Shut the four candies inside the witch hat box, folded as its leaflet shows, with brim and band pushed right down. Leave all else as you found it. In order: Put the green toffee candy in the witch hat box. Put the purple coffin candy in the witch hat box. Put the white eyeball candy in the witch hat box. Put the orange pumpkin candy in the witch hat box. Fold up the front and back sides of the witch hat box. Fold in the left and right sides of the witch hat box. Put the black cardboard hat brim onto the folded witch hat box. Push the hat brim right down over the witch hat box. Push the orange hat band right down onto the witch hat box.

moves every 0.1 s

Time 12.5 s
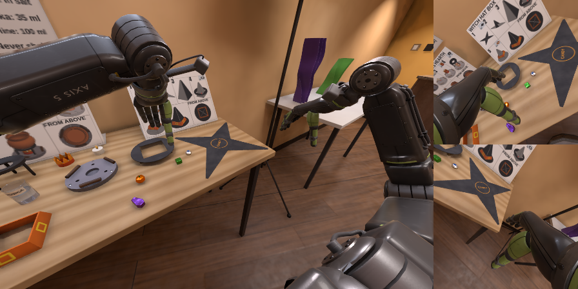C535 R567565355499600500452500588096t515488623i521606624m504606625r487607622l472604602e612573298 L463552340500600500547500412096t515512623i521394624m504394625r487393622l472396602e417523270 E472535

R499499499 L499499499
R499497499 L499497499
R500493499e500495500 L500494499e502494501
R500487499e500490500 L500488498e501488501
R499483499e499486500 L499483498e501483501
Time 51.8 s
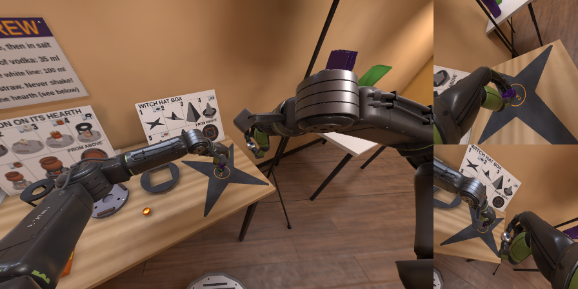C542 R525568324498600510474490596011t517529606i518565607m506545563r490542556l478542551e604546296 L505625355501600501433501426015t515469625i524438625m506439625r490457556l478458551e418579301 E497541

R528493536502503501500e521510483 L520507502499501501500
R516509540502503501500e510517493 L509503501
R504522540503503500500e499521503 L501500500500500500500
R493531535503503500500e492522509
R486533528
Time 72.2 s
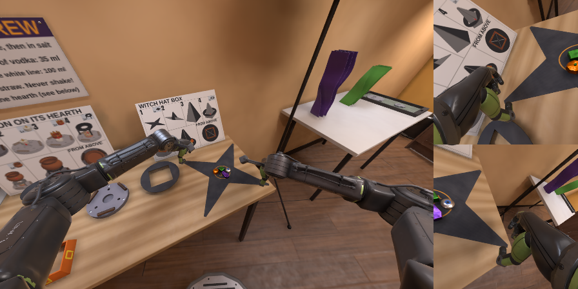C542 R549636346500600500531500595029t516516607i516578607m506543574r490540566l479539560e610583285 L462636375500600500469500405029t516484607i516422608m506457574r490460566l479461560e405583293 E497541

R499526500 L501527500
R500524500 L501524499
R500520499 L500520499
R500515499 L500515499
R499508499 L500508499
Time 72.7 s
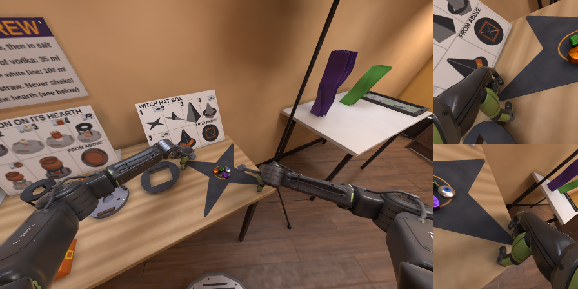C542 R548646347500600501531500595029t516516607i516578607m506543574r490540566l479539560e608588285 L462646376500600501469500405029t516483607i516422608m506457574r490460566l479461560e408588293 E497541

hold
Rt501505500i500495501 Lt501495500i501505500
hold
hold
Rt501504500i501495501 Lt501496500i500505500
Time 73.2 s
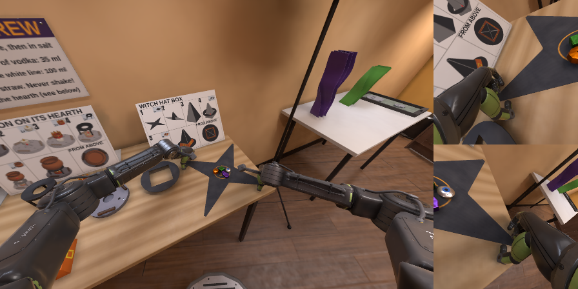C542 R549647348500600501531499595023t516521606i516574607m506543574r490540566l479539560e608588285 L462647377500600500469500405024t516481606i517427607m506457574r490460566l479461560e409589293 E497541

hold
Ri500495501 Lt501497500i500505500
Ri500496501 Li501504501
Ri500496501 Lt501497501i501504501
Rt501503500i501496501 Lt501496501i500504501
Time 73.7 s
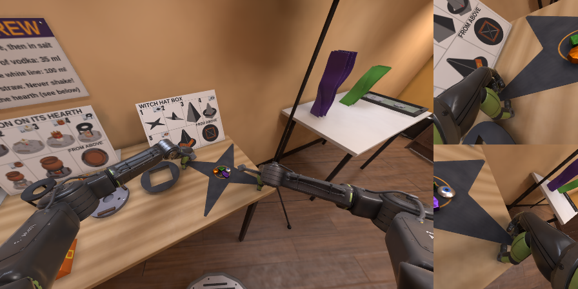C542 R548647347500600501531499595018t516523606i517568607m506543574r490540566l479539560e608588285 L462647377500600501469501405018t516478606i518433607m506457574r490460566l479461560e409589293 E497541

Rt501504500i501496501 Lt501496501i500504501
Rt501504500i501496501 Lt501495500i500504500
Rt500501500i500499500 Lt500499500i500501500
Rt500503499i500497499m500500498r500500498l500500498 Lt501497499i501503499m500500498r500500498l500500499
Rm500500497r500500497 Lm500500497r500500497l500500497
Rt500503499i500496499m500500497l501500497 Lm500500497l501500497
Rm500500497r500500497 Li500504499m500500497r500500497
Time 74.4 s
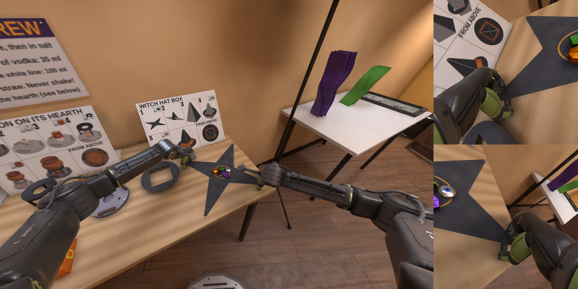C542 R548647347500600501531499595016t516525606i517568607m506543571r490540564l479539558e608588285 L462647377500600501469501405016t517476606i518433608m506457572r490460564l479461557e409589293 E497541

Rm500500497r500500497l501501497 Lt500498499m500500497r500500497l501499498
hold
Rm500500497r500500497l500500498 Lm500500497r500500497l500500498
R500502498m500500497l500500498 L499503499m500500497l500500498
R500499498 L499500499
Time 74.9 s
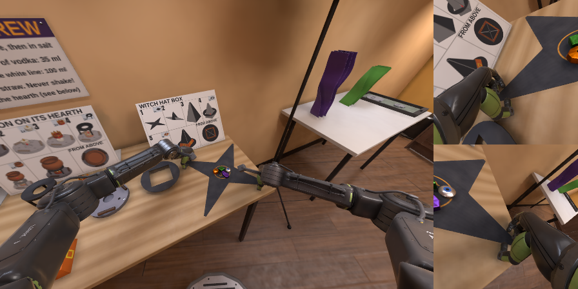C542 R548647347500600501531500595016t516525606i517568607m506544567r491540559l479540554e608588285 L462647376500600500469500405016t516476606i517433607m506457567r490460560l479460554e409589293 E497541

R500495499499500498500m500501498r499501498l500501499 L499496498500500502500m500499498r500499498l500499498
R499491499498500496500 L500491498501500503500
R497486498498500495500t500501499 L501486498502500505500m500499499
R496482499498500494500i500497499m500500501r500501500e492492513 L502482497502500506500t500500499i501503499r500499500e501489506
R495480500498500493500m500500502r500501501l500500501 L505480497503500507500m500500501r500499501l500500501
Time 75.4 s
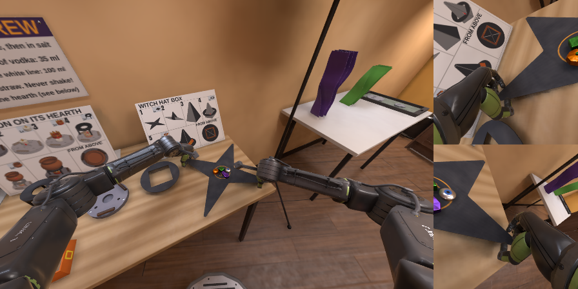C542 R548642346507600498531500595016t516525607i517567608m506544565r490541558l479540553e606586288 L462642375493600502469500405016t517475607i517433608m506455565r490459558l478459553e408586293 E497541

R493479501497500491500r500501502 L507479497503500509500m500501502
R492479501497500491500i501496499 L508479496503500509500r500500502l501501502
R491480502497499492500 L508481496502500508500t500498500i500504499
R493486501497500494500t501503499i501495499m500500499r500500499 L508487496501500506500t500497499
R498493500l500500499 L507492498m500500499r500500499l500499499
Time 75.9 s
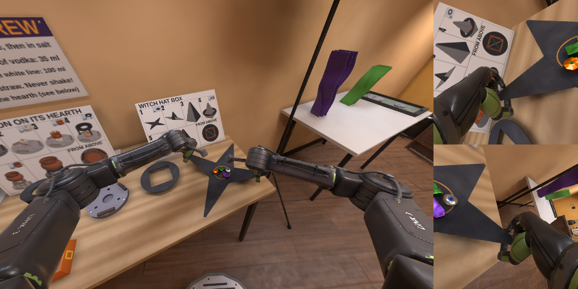C542 R546632347522597493532500595016t516525606i517567608m506544567r490542560l478540554e599583295 L466632374478597507469500405015t516475607i517434608m506456567r490459560l479460555e411581297 E497541

R503497499i501495498m500500498r500501498 L507498498i501505498m500499499r500499498
R507498499l500501499 L510500498t501497498m500499498l500499498
R510499499 L512500498r499499498
R512499498 L514499498
R511499498 L514499498
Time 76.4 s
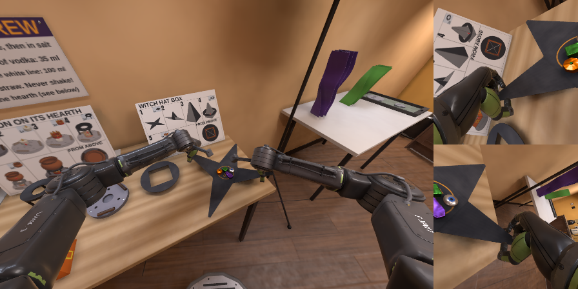C542 R551631347522597492531500595015t517525607i517567608m506544565r490543558l478541553e602582293 L471631374477597507469500405016t516475607i517434608m506455565r490458558l479459552e414581298 E497541

R511499498 L513499498
R508499498 L510500498
R505500499 L507500498
R502500499 L504500498
R501499499
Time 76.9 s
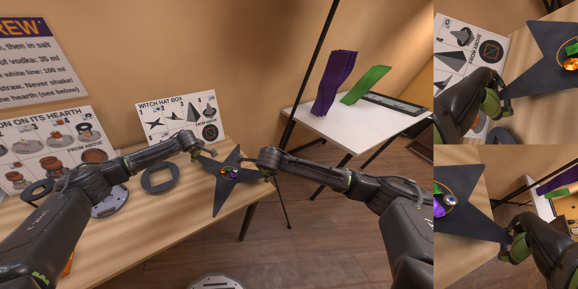C542 R554632347522597492531500595015t517525607i517567608m506544565r490543558l478541553e605581291 L474631374477597507469500405016t516475607i517434608m506455565r490458558l478459552e417582299 E497541

hold
R499499499
hold
R500502499501500501500 L499503499500501498500
R502508497502500504500 L496508500499501496500
R503511496503500505500e509501491 L494511500498500494500
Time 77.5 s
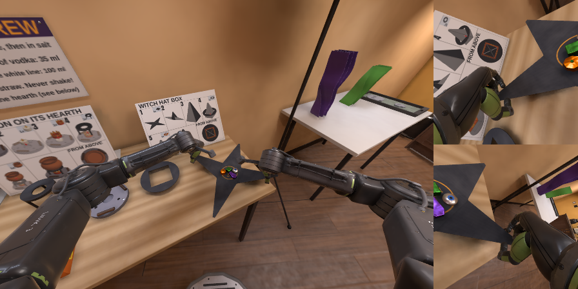C542 R555634346518598494532500595015t517525607i517567608m506544565r490543558l478541553e607582289 L473634374481598506468500405016t516475607i517433608m506455565r490458558l478459552e416583299 E497541

R503510496502500505500 L494511499498500494500
R502506497502500504500 L496508499499500496500
R500502498t500501499i501496498
Ri500498499 Lt500499499i500503499
Rt500500501i500499500 Lt499500500i500501500
Rt500498500i500502500 L499499499t500502500i500498500
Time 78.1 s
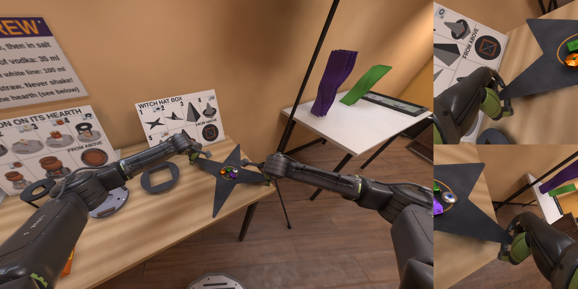C542 R556637346514599496532500595015t516526606i517567608m506544565r490543558l478541553e610582286 L472637374486599505468500405016t516475607i517433608m506455565r490458558l478459552e414585297 E497541

Rt500495501i500505500 Lt500505500i500495500
Rt500496500 Lt500505500
R500499499 Lt500502500i499495500m500501503r500500502l500500502
Ri500502500m500499503r500500502l500500502 Li499498499m500501505r500500503l500500503
Rm500499505r500498503l501498503 Lm500500506r500502506l500500503
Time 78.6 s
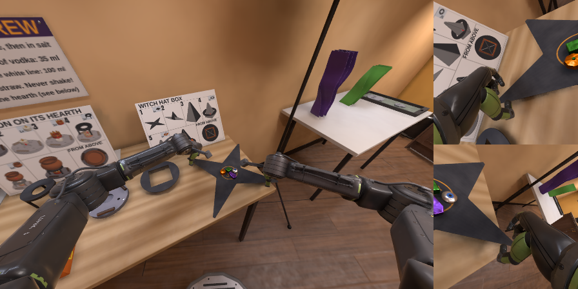C542 R556637346514599496531500595022t516521607i517572608m506544566r490543558l478541553e609582286 L472637374486599505468500405022t516479607i516427608m506456568r490458559l478459554e414585297 E497541

R505499498i499500499m500500506r500499503l500499503 L495499501t501500499m500500506l501502505
R513499495500500501500m500500506l501498503 L486499504500500499500r500500502l501502503e493494499
R518500492501500503500r500500502l501499503 L480500505499500497500r500500502l501501503e489494497
R521502492502500504500r500500502l501499503 L478502505498500495500m500500501r500500502e489500494
R516508494503500508500m500500501r500500502 L483508504497500492500l500500501
